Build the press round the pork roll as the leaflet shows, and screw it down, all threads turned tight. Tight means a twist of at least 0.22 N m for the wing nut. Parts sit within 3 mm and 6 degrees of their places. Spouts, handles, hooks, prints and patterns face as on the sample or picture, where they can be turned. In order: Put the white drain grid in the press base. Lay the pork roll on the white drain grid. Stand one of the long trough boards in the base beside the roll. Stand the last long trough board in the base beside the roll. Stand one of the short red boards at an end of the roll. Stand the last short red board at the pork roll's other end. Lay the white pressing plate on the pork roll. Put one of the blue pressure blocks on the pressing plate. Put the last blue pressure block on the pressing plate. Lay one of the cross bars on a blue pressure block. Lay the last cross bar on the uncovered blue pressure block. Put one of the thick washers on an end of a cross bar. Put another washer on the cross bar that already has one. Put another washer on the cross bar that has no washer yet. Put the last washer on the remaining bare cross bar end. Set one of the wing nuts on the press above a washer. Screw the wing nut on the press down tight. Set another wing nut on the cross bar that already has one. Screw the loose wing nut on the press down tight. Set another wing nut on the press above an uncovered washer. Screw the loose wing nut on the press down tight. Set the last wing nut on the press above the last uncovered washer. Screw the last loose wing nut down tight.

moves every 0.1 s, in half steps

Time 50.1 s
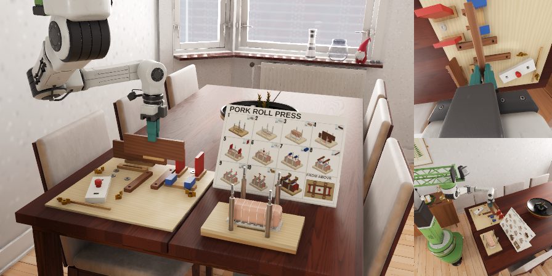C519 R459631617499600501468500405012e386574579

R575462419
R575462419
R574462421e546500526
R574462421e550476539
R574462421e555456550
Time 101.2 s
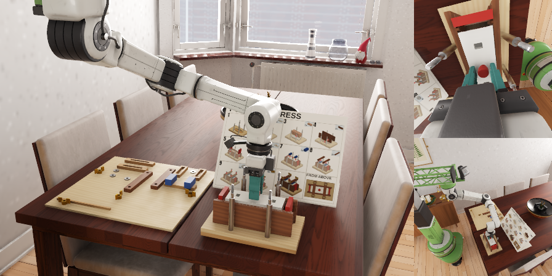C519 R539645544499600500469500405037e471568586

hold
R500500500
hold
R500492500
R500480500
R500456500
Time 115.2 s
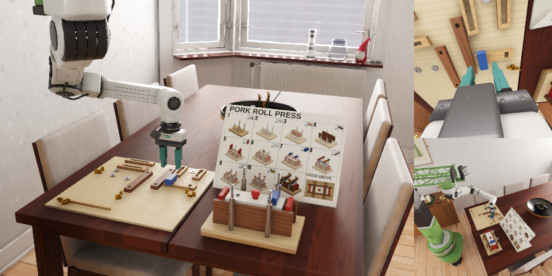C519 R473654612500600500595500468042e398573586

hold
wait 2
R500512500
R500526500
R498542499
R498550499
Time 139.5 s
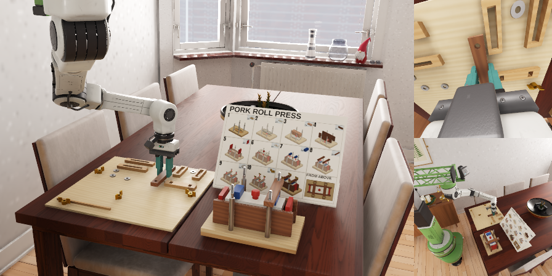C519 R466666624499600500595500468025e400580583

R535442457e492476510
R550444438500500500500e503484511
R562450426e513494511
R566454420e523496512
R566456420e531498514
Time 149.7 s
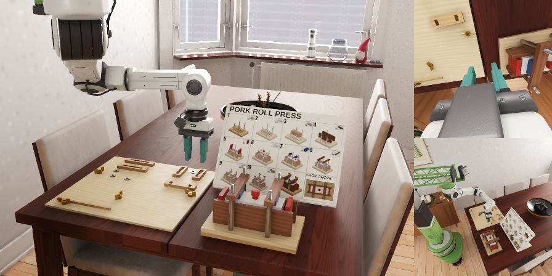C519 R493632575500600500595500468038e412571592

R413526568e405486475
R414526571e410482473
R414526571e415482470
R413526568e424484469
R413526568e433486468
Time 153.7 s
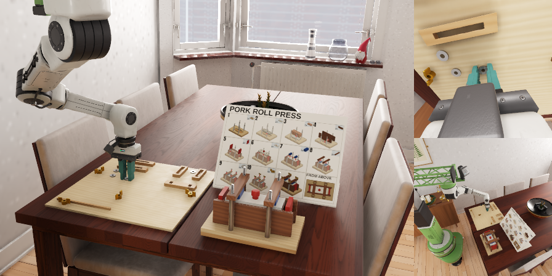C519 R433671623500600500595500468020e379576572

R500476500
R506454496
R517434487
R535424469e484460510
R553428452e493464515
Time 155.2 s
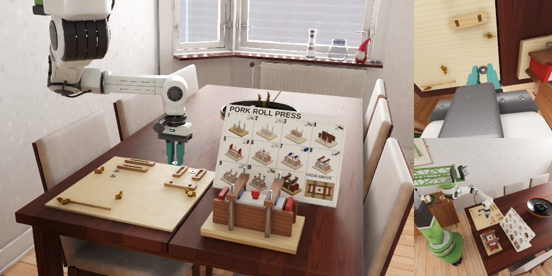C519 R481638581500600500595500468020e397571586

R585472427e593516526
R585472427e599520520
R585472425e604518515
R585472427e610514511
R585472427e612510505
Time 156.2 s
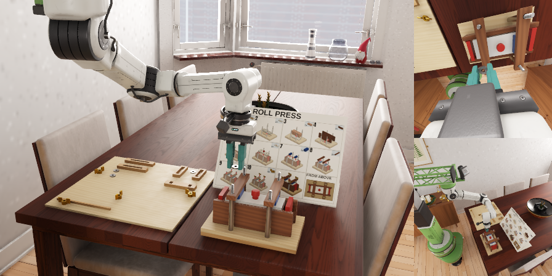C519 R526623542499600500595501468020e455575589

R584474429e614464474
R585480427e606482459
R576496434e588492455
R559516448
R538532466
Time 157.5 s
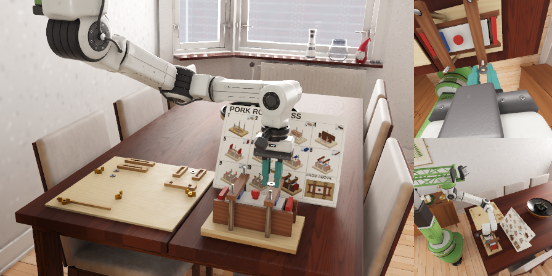C519 R546628524500600500595500468020e482573576

R498510499
R498520499
R498526499
R500526500
R500530500
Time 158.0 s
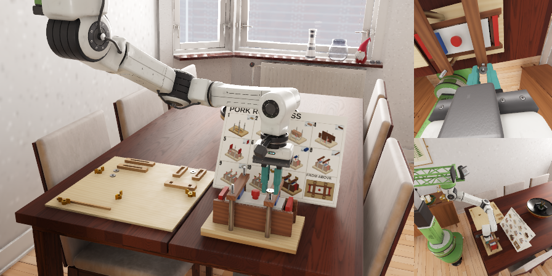C519 R546633524500600500595500468020e481576575

R500530500e497508497
R501522498
R500514500
hold
hold
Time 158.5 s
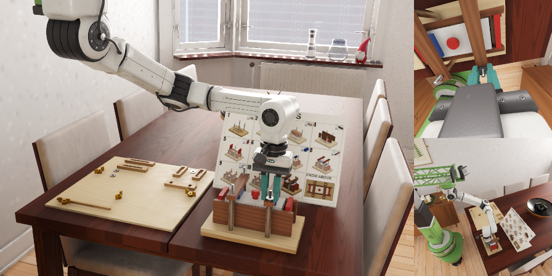C519 R546638524500600500595500468020e481577575

hold
hold
R500498500500500500518
hold
hold
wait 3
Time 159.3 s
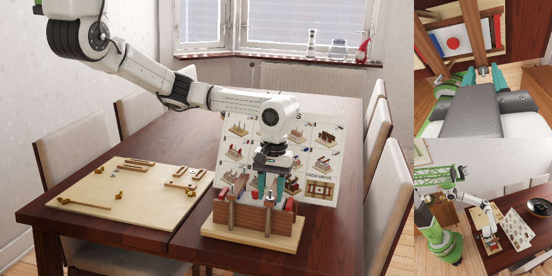C519 R546638524500600500595500468038e481577575

R499498497
R499486497
R500470500
R496446505
R489430509e500468521
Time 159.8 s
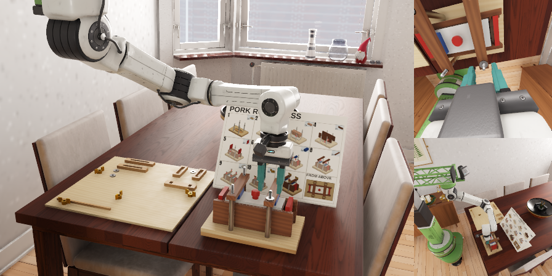C519 R546629525500600500595500468038e481575576

R471436524e481470532
R451452541e455482540
R431474556e428496546
R420492564e409502548
R414508569e395506544
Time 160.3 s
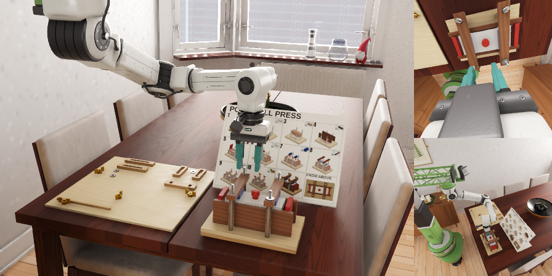C519 R530621538500600500595500468038e467571587

R414516569e390506536
R414522569e388506529
R416522570e386502522
R416522570e386498515
R416522570e384494508
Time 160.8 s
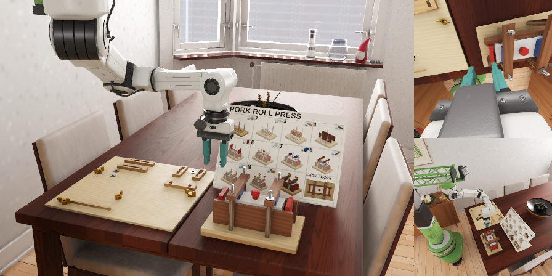C519 R507627556500600500595500468038e437572594

R415522569e384490502
R415520569e386486495
R417520568e390484489
R416522570e394482482
R416522570e400480478
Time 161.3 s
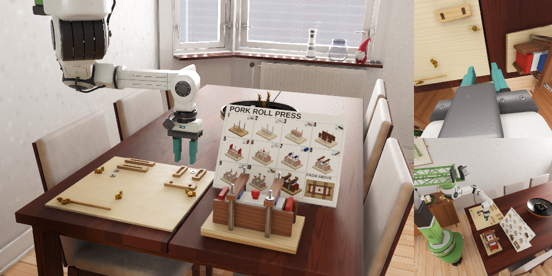C519 R485633574500600500595500468038e407569592

R415522569e406478474
R416522570e413478470
R417520568e420478468
R416522570e427480466
R416522570e435482466
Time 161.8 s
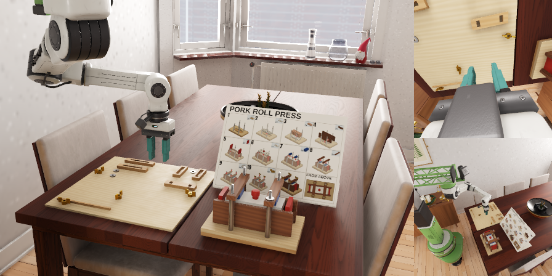C519 R465638591500600500595500468038e384563583

R415522569e443482467
R415520567e450486467
R416520570e457486471
R416522570
R416522570
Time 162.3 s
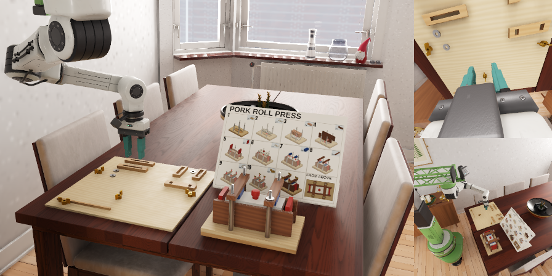C519 R440645611500600500595500468038e372560575

R417522568
R417524568
R420526564e492502491
R432534554e499508496
R448540542e507516498
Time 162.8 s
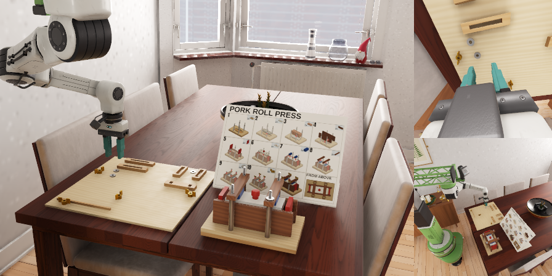C519 R420653627500600500595500468038e369561572

R474542523
R491534508
R501522498
hold
hold
hold
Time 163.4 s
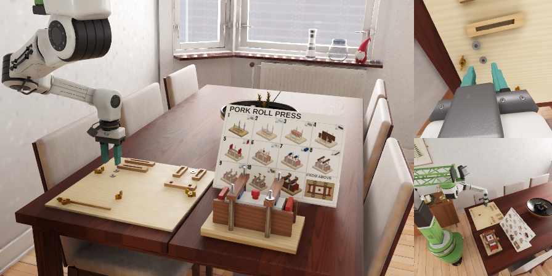C519 R418659629500600500595500468038e371565571

hold
R500510500
R502524501
R503542499
R500552500
R500548500
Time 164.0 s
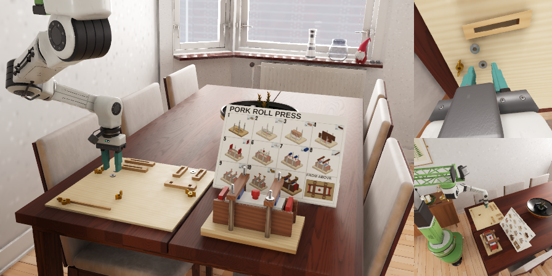C519 R418665629500600500595500468038e374570571

R500534500
R501516498
hold
hold
hold
hold
R500500500500500500462
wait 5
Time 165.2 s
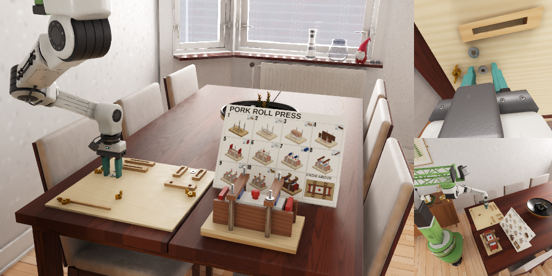C519 R418671629500600500595500468038e375573571

hold
hold
hold
hold
R500492500e496488505
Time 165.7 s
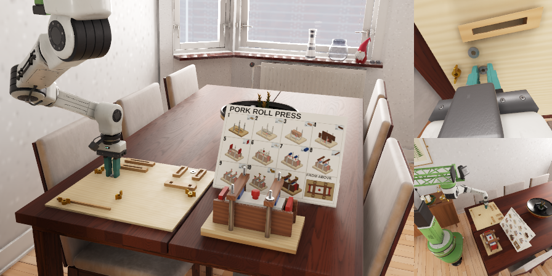C519 R418671629500600500595500468021e375573571

R500478500
R505456497
R518434491
R537424478
R559428467
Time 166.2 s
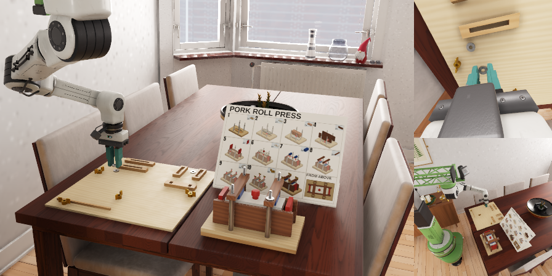C519 R422659627500600500595500468021e371566572

R579442458e506470521
R589454453
R593462448
R595468447
R597472447e543500535
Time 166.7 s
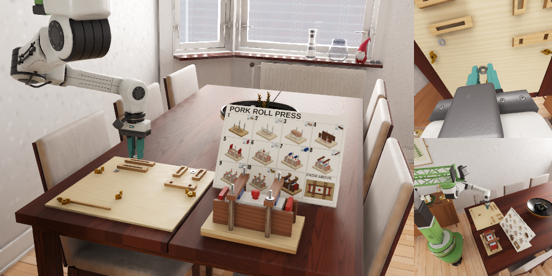C519 R445647615500600500595500468021e376562578

R596474449e551502538
R594474449e555504537
R595474447e562506537
R597474447e568506537
R597474447
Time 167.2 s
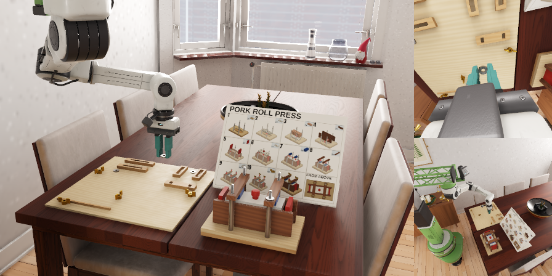C519 R471640601500600500595500468021e391562588

R594474449
R594472449
R596472449e592502528
R597474447e597500525
R595474447e599500520
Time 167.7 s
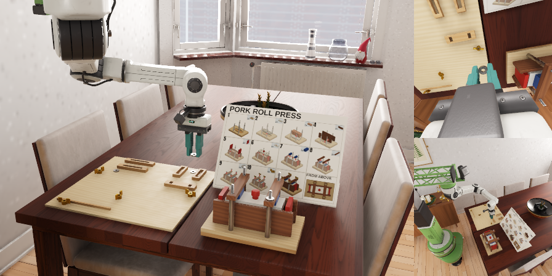C519 R496633587500600500595500468021e415564596

R595474447e601502512
R596472449e605498507
R594474449e607496501
R594474449e604494496
R595474447e604492490
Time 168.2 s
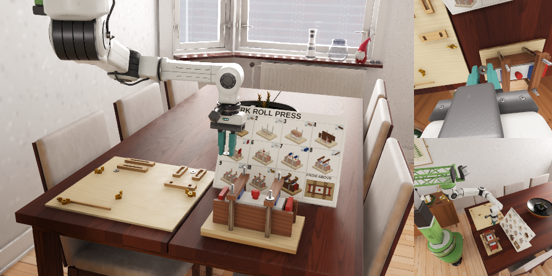C519 R521626574499600500595500468021e442563597

R597474447e604490483
R597474447e604486477
R594476449
R593482448
R584498456
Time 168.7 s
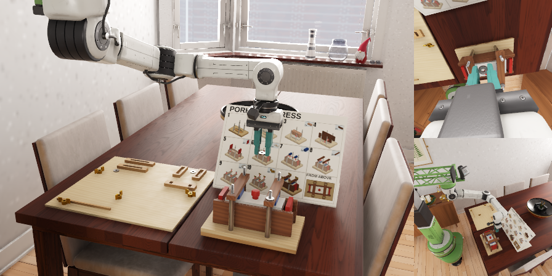C519 R544620561499600500595501468021e470560590

R566520465
R541534478e538508474
R518538489
R505530497
hold
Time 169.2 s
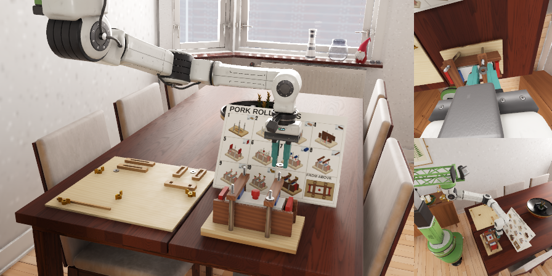C519 R556627554500600500595500469021e480563584

hold
hold
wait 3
R499508502
R499520502
R500526500
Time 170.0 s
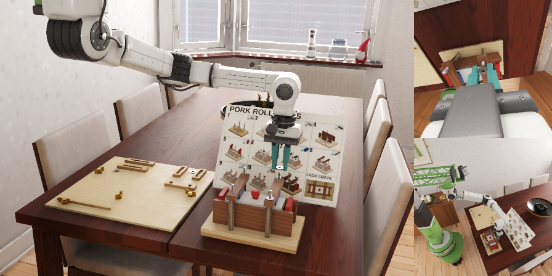C519 R556630555500600500595500468021e479564583

R500526500
R498528499
R498530499
R500524500
R500516500
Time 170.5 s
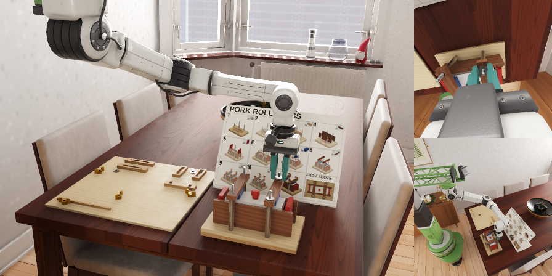C519 R556637555500600500595500468021e479568582

hold
hold
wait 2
R500500500500500500517
hold
hold
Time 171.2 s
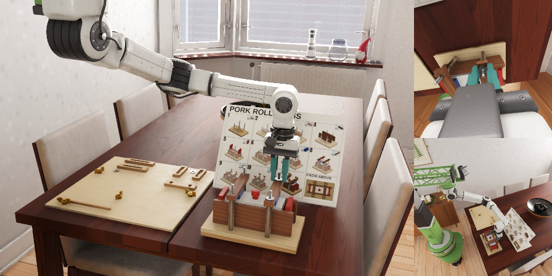C519 R556638555500600500595500468022e479568581

hold
hold
hold
R500496500
R500484500
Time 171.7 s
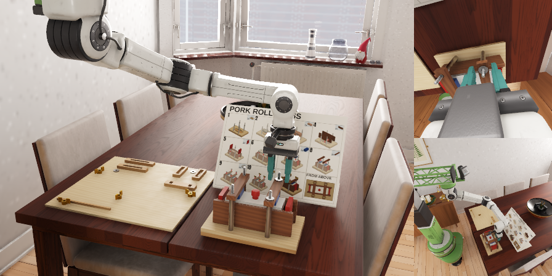C519 R556637555500600500595500468038e479568581

R498466499e501478511
R495444503
R487428508
R463434522
R440454537e440480542
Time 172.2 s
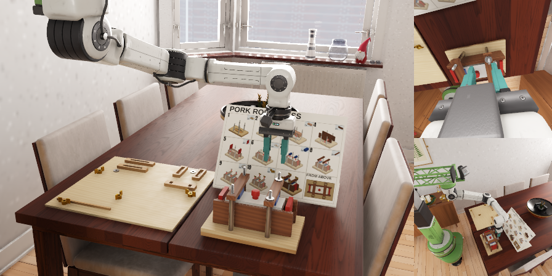C519 R553624557500600500595500468038e476562586

R418480551e416492544
R407498558e403502540
R402512561e395508533
R403520559e393510524
R403522559e393510518
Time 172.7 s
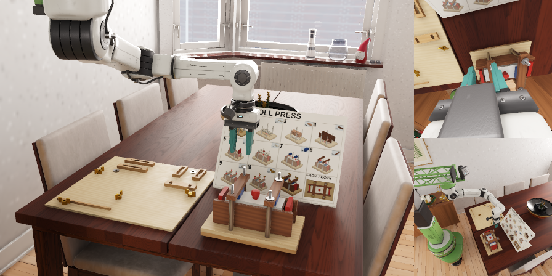C519 R529624572500600500595500468038e450562596

R405522560e393508512
R405524560e393506505
R403522559e395502500
R403524559e397500494
R404524561
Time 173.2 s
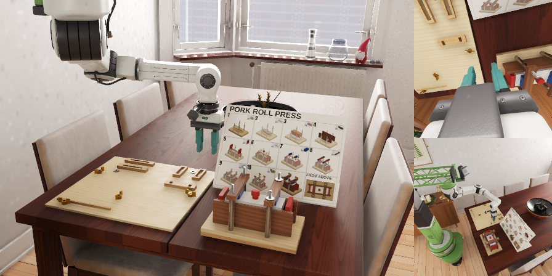C519 R501630589500600500595500468038e422564597

R404522561
R405522560
R403522559e413492476
R405524560e420490474
R404524561e425490471
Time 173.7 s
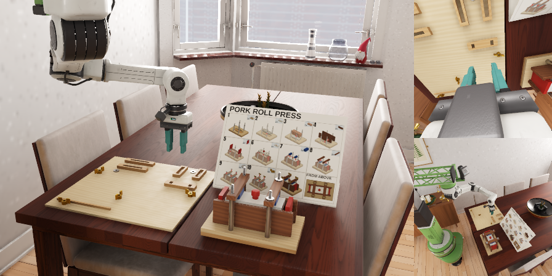C519 R478636603500600500595500468038e398563591

R405522560e432494470
R403522559e438494469
R403522559e445494469
R404522561e452496472
R405524560e459498472
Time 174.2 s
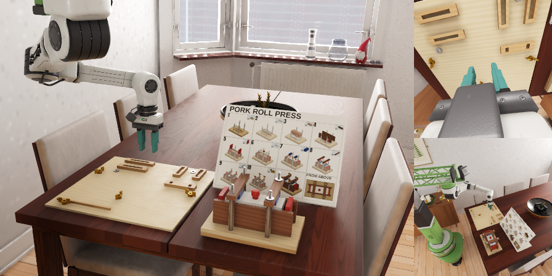C519 R450643621500600500595500468038e382561583

R405524560e464500474
R405522560e471500478
R405524560e480504483
R407528558e486508485
R421536548e497514491
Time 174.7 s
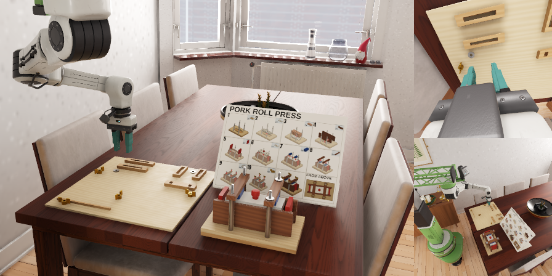C519 R425650637500600500595500468038e376562578

R440542535e504520493
R466542520e509520497
R489538509
R499522502
hold
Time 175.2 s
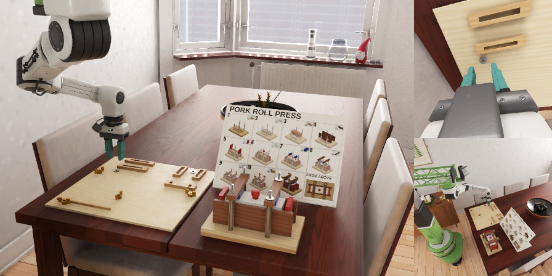C519 R419659640500600500595500468038e378567577

hold
hold
hold
R501510498
R501524498
R503542499
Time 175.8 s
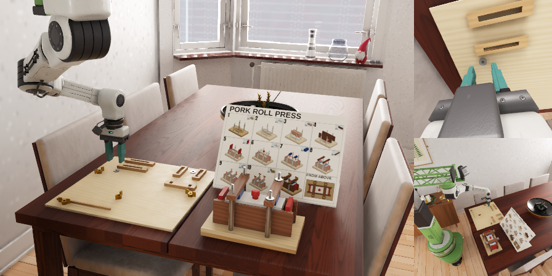C519 R419661640500600500595500468038e379569577

R500552500
R500548500
R498534499
R501516498
R500504500
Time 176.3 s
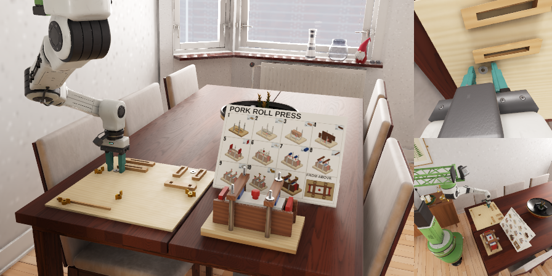C519 R419671640500600500595500468038e383575576

hold
hold
hold
R500500500500500500462
hold
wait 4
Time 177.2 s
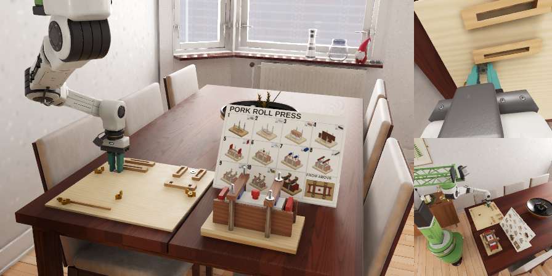C519 R419671640500600500595500468021e383575576

hold
hold
R501490498
R500476500
R507462492e482474503
R522452478
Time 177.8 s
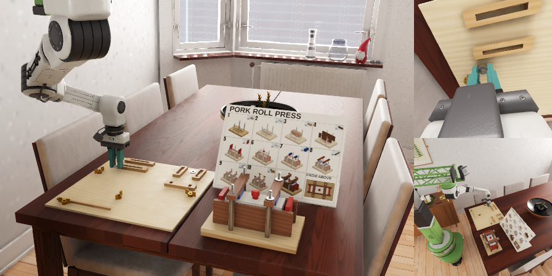C519 R420667640500600500595500468021e381572576

R541450457
R558456437
R570462426e483484494
R573466423e491486501
R574468421e499490504
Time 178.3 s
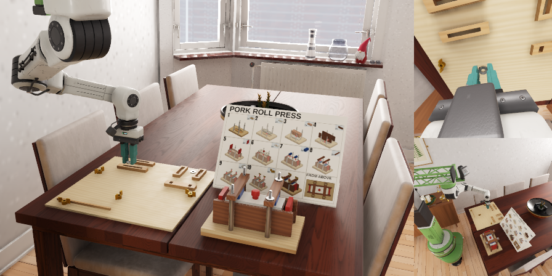C519 R437655622500600500595500468021e376567575

R575470419e506498506
R574468421e511498510
R576468422e518502514
R573468423e525504519
R574470421e533508521
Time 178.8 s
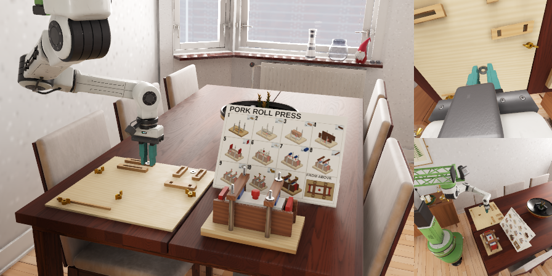C519 R455648603500600500595500468021e379567578

R574468421e541510524
R576468422e548514526
R576470422e556518527
R574470421e563518527
R574468421
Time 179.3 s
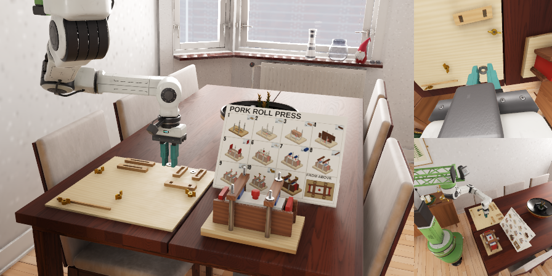C519 R476639580500600500595500468021e393570585

R574468421
R574470421
R574470421e596520521
R574468421e604516517
R574468421e608516510
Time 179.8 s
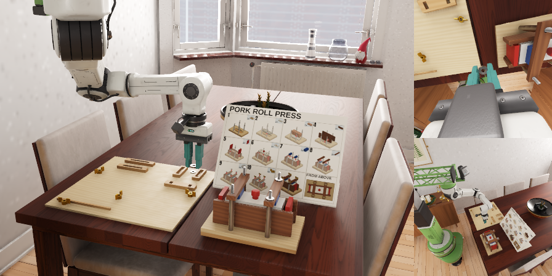C519 R496630559500600500595500468021e417576591

R574470421e614510505
R574470421e623484510
R573470423e623478504
R573472425e618484492
R564484432e607478488
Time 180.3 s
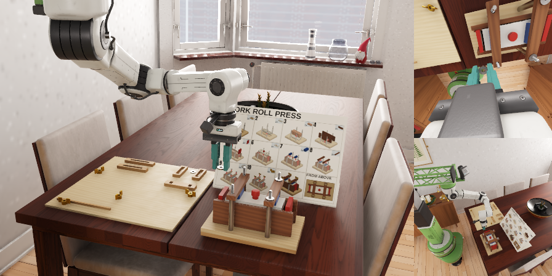C519 R515623539499600500595501468021e449574591

R552498443e583478489
R535514463
R516526482
R504526495
hold
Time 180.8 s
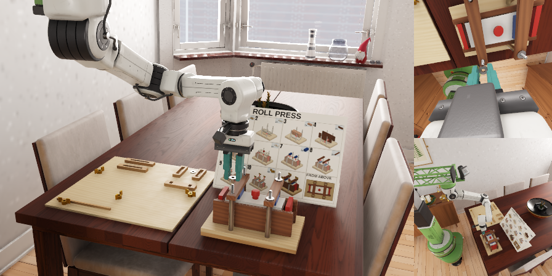C519 R522628532500600500595500468021e461573588

hold
hold
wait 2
R499510502
R501520503
R502526501
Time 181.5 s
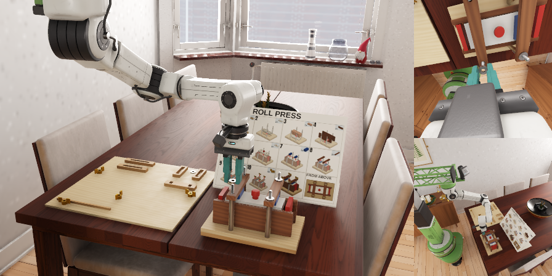C519 R522630533500600500595500468021e460574588

R500526500
R498528499
R500530500
R500524500
R500514500e500500500
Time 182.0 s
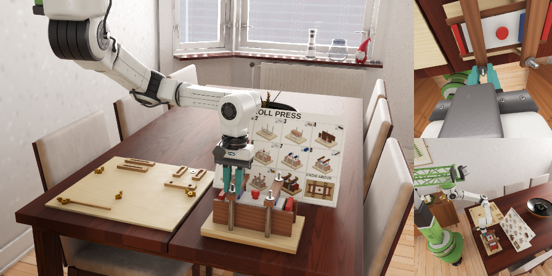C519 R522637533500600500595500468021e459578586

R500506500
hold
hold
hold
R500498500500500500517
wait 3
